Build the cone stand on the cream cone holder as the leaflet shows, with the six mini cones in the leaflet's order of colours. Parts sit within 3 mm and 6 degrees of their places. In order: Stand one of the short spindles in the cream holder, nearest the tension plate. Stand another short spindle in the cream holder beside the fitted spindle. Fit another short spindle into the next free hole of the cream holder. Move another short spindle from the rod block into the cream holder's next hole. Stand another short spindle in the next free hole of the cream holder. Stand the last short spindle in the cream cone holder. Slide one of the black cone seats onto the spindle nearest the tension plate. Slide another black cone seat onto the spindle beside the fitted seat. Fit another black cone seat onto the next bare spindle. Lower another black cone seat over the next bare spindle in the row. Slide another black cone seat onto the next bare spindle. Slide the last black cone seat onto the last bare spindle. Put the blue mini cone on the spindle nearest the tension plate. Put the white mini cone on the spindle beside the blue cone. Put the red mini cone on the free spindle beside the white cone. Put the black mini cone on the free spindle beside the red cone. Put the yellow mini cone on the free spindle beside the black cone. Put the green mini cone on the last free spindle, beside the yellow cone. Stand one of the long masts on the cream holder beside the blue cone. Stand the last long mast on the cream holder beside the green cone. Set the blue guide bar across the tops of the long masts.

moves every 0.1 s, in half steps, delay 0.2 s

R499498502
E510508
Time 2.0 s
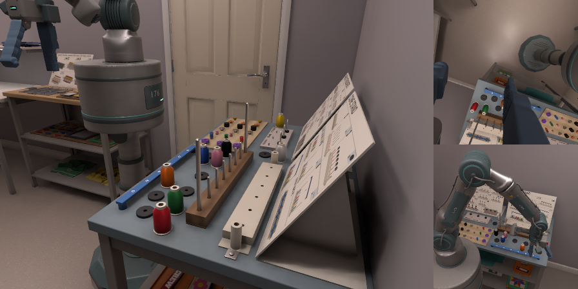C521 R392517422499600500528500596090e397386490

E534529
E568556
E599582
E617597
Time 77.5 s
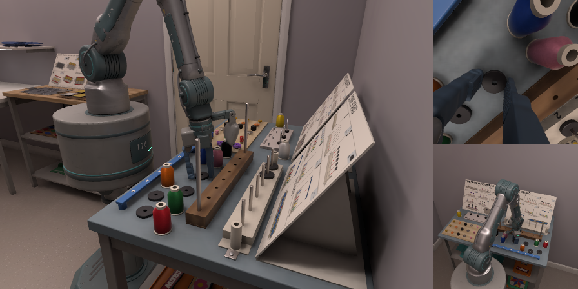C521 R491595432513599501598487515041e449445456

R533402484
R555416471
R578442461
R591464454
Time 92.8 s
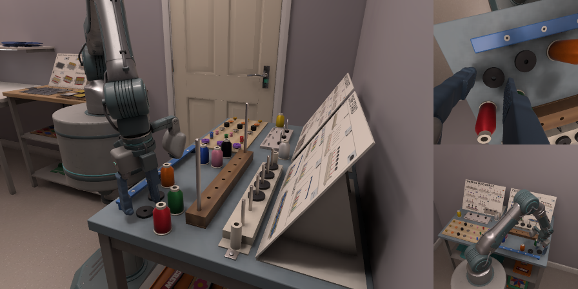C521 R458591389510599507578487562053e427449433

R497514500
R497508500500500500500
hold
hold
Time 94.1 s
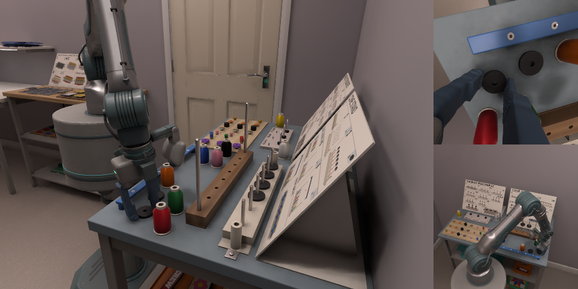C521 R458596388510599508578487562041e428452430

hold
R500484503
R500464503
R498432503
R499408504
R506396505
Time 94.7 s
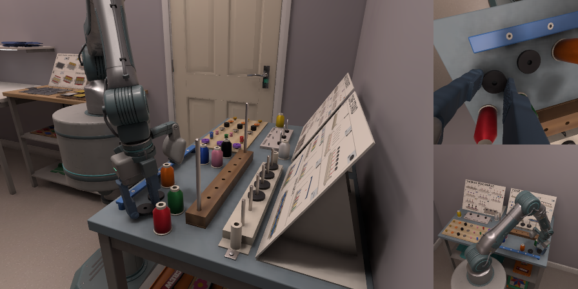C521 R458592388510599508578487562041e427450432

R518400509502502501500
R549422515502510501500
R577448522500520500500
R594474527500524500500
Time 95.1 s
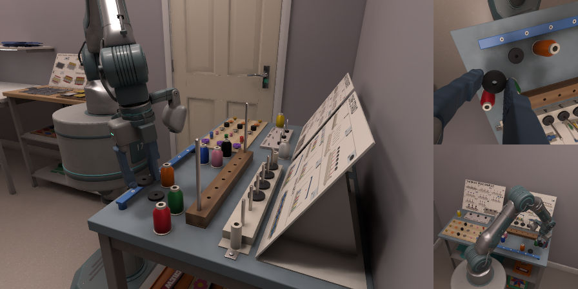C521 R460572389510599508578487561041e423439443

R600490530501524498500
R602498528501524498500
R603498524499524497500
R603498512499526497500
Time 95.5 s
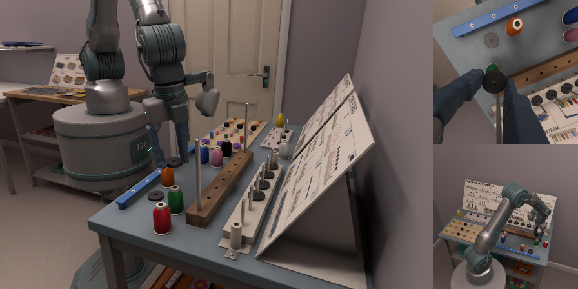C521 R479565394510599506587488547041e430439448

R603498494499526497500
R598498472501524498500
R592500453499520497500
R579506442499518498500
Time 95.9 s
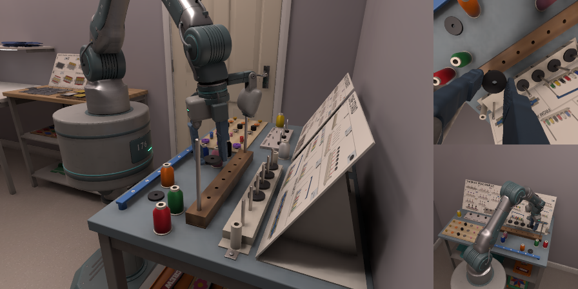C521 R502565396512599504595488530041e441444449

R562514442498516498500
R536524460498510498500
R513528482
R501516496
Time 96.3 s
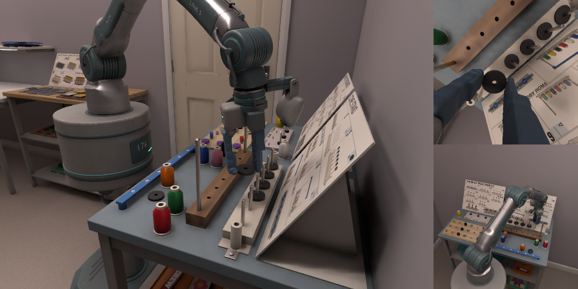C521 R519567384512599502598488516041e451458442

hold
hold
hold
R497502504
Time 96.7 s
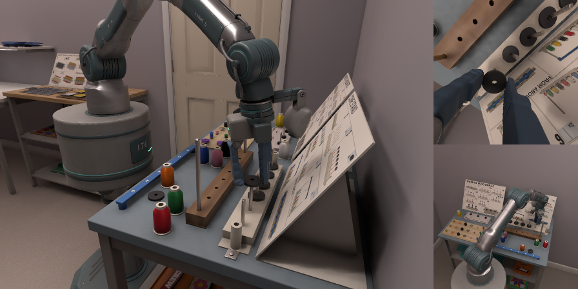C521 R521571382513599501598487514041e453462440

R497506504500500502500
R497508504
R500510502
R500516502
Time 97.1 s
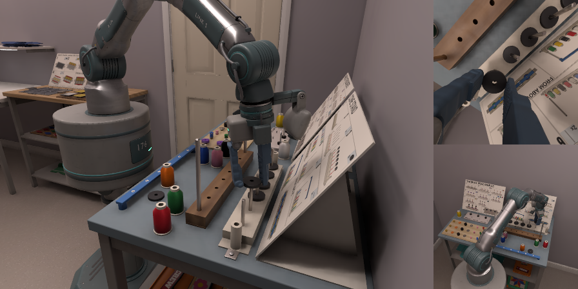C521 R521572382512599501598488514041e454462440

R497522504
R497530504
R498538502
R498544502
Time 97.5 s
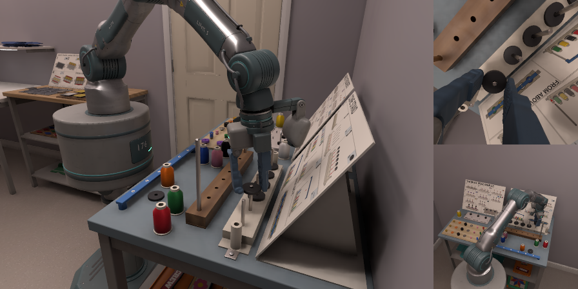C521 R521577382512599501598488514041e455464439

R498542502
R500530502
R499520504
R499512504
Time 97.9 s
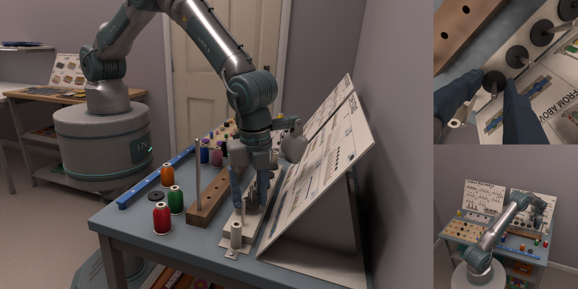C521 R521587382512599502598488515041e457469437

R498508502
R498502502
hold
hold
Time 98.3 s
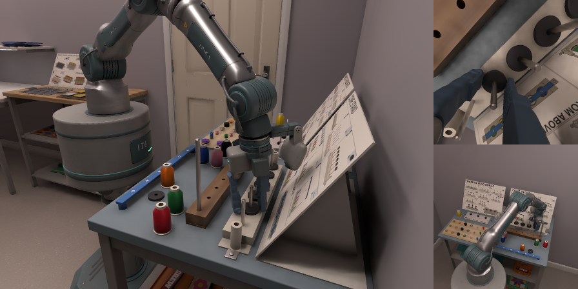C521 R521590382512599501598488515041e457471436

R497500504500500500510
R497500504500500500509
hold
hold
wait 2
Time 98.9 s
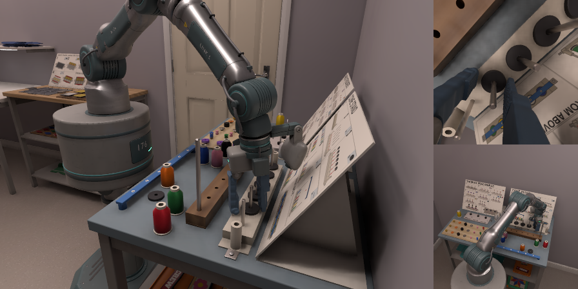C521 R522589382512599501598488515049e458471436

R498492502
R500480502
R502454502
R501424504
R497404506
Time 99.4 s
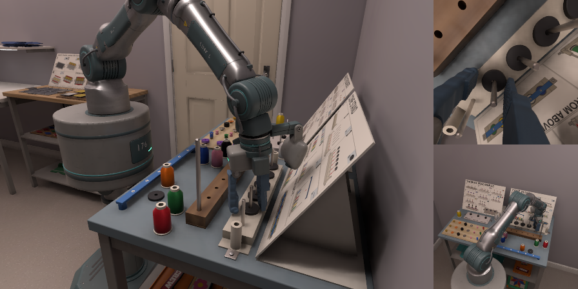C521 R521588382512599501598488514050e457470436

R495398507
R478414523500494500500
R453446548500482500500
R431474564500474500500
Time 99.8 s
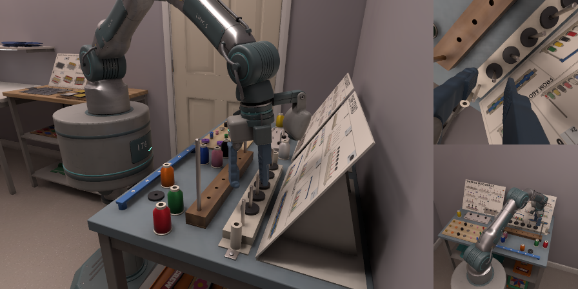C521 R521570382512599501598487514050e453461441

R417488565500474500500
R413496556502474501500
R411498543502470501500
R409498533502466501500
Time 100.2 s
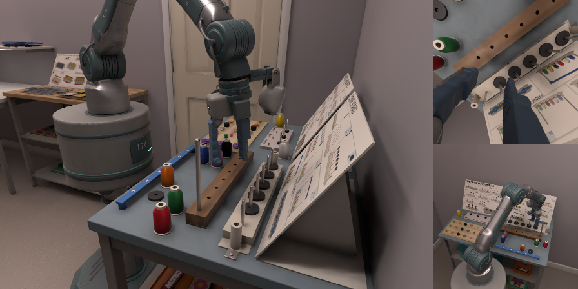C521 R508563394513599503594487530050e444446449

R403498527502466501500
R397498525501468503500
R395496523499470502500
R402502522500470500500
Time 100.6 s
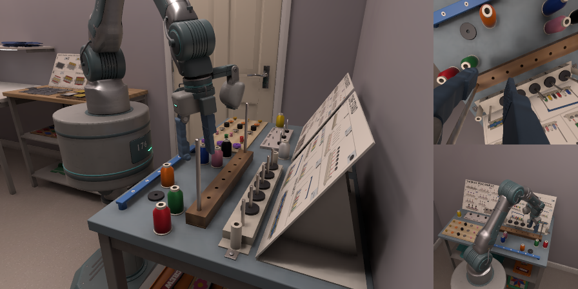C521 R488563401512599506584486552050e433437452

R410514521502468501500
R429540515500474503500
R452570511
R473588509
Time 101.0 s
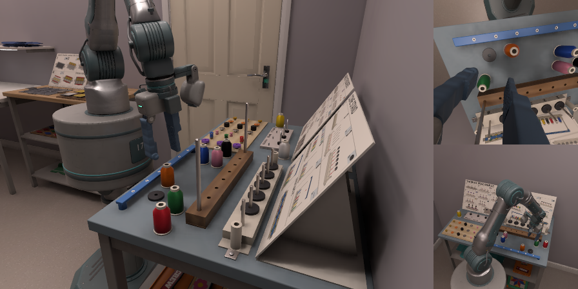C521 R467564406510599509570486570050e423432455

R487592504
R496580501500500500500
R500554503
R498528504
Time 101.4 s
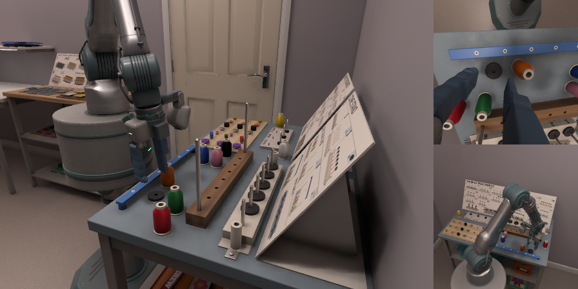C521 R460582407509599510566487574050e427439445

hold
hold
hold
hold
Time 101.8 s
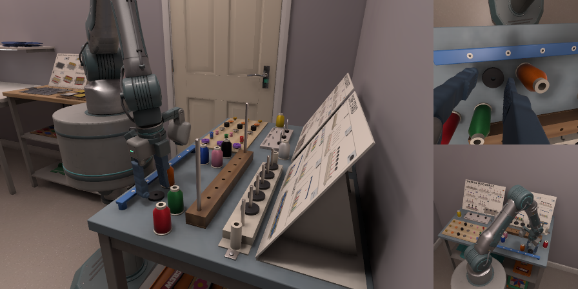C521 R460591408509599510566487574050e430444441

R500506500
R500514500
R499518499499498501500
R497518500
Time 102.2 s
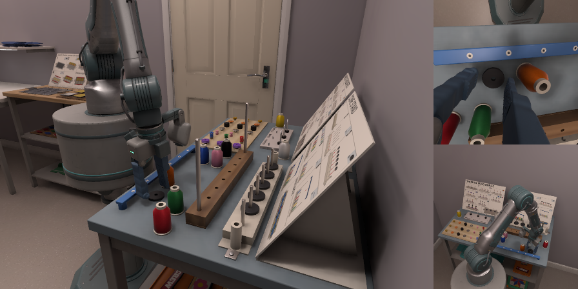C521 R460592407509599510566487574050e430444440

R497514503
R497508503
R497502500
R499502501499502499503
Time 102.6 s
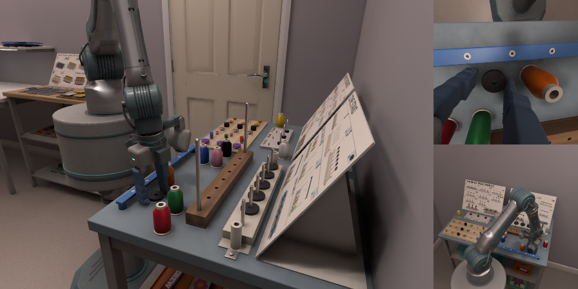C521 R460596407508599510565487575050e432447438

R499502501500502500503
R497500503501500499500
R497500503
R497500500501500499478
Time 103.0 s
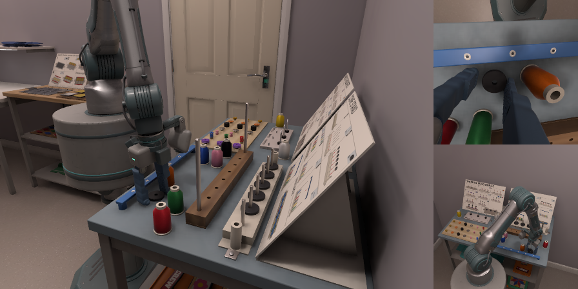C521 R460596407508599509566488574051e432447438

hold
R500500503
hold
hold
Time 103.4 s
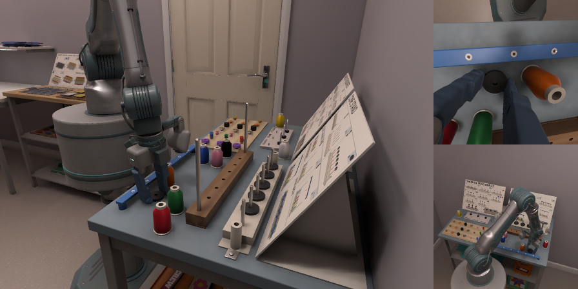C521 R460596406508599509566487574039e432447437

hold
R498486504
R498466504
R500436503
R501412504
R511402503
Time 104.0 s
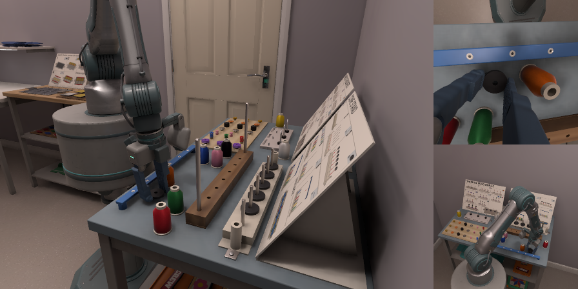C521 R460593407509599509566487574039e430445439

R528406504500502500500
R558432505500512500500
R583460508501522501500
R597484509500526500500
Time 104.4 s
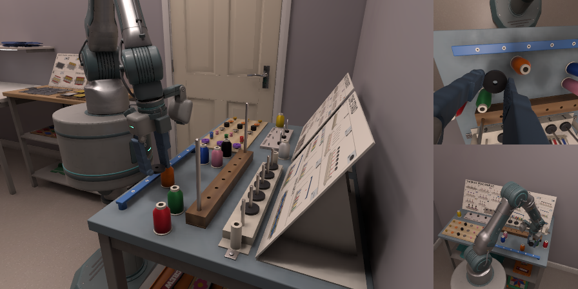C521 R463573407509599509566488574039e425435451

R602494508500524497500
R601498502500524497500
R598498488500528497500
R592498467501530498500
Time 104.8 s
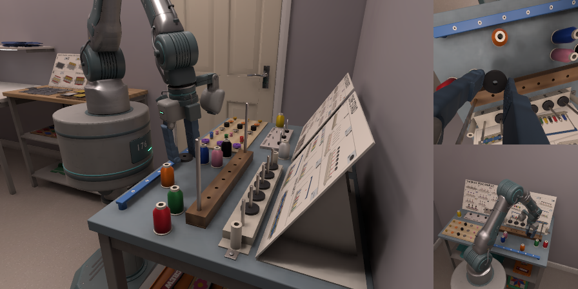C521 R483568408509599507578488561039e433437454

R583498446499530497500
R563498425499528497500
R547498414498526499500
R534498406498524499500
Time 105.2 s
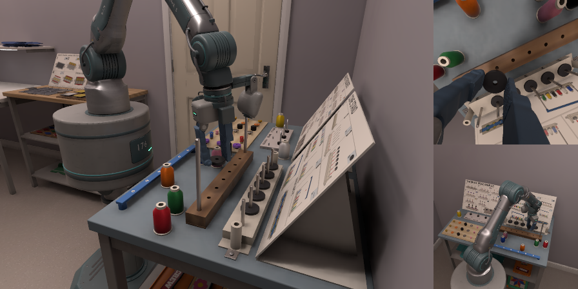C521 R503568401511599505590488543039e443445450

R530498404499524497500
R524498407499524498500
R521500419498522500500
R515508446498514500500
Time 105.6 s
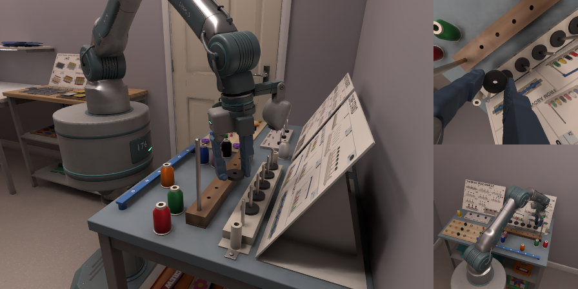C521 R512568381512599503596488525039e448457440

R506516475
R501512492
hold
R497496504498500500500
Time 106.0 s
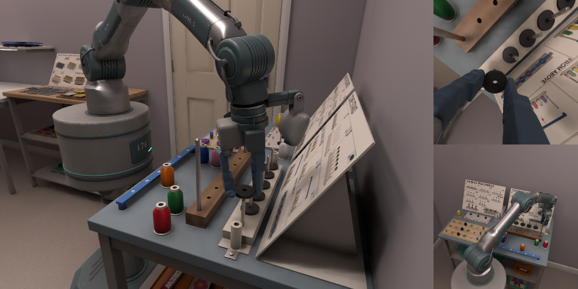C521 R516571368512599502598488514039e451467433

R497498504
hold
hold
R497500504
